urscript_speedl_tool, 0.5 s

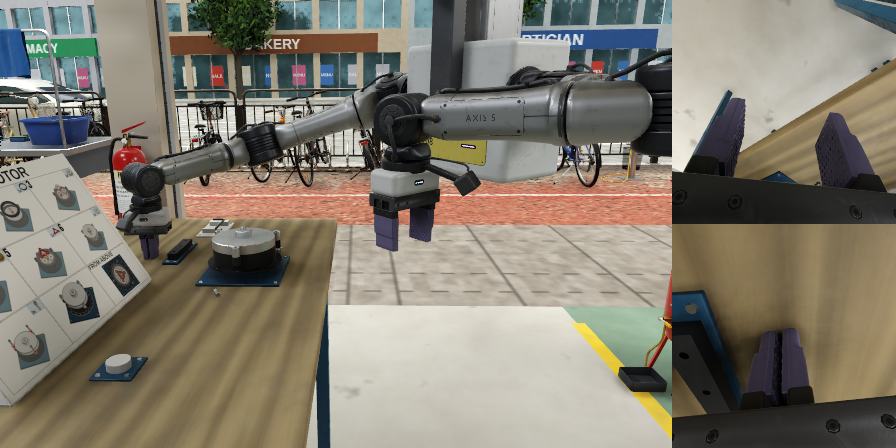R -437 386 1130, 0 100 0, -100 0 -7, 3. L 100 230 734, 0 100 0, -79 0 -61, 60. Base. Camera 399, 0 27 96, 100 1 0

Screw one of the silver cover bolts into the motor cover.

speedl(in_tool([0.022, -0.026, -0.075, -0.01, -0.10, -0.35]), a=5) # right
rq_move(254) # right
speedl(in_tool([0.000, 0.000, 0.000, 0.00, 0.00, 0.00]), a=5) # left
rq_move(93) # left
set_base([0.000, 0.000, 0.000])
